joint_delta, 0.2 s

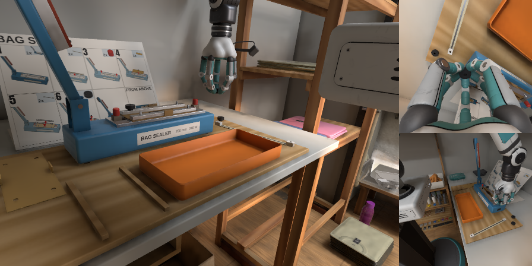R joints 3 34 105 0 42 -74, 584 -28 144, 0 0 -100, 34 94 0, 18, tips 0 -18 145, 16 -6 145, 10 13 145, -11 14 145, -17 -6 145. Torso joints 785. Base. Camera 34 494 264, 72 -61 -33, -63 -78 6

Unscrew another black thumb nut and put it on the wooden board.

R558512486494498706485t500509495i487504493m494493495r508490493l512502494 B500500500
